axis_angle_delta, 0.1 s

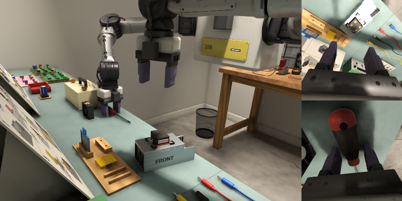R 442 -260 14, 0 0 -100, -99 -15 0, 49. L 494 102 238, 0 -1 -100, -39 92 0, 60. Camera 826 508 368, -58 -74 -34, -80 60 3

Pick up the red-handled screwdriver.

right position: 0.0 0.0 0.0; gripper: 4.2
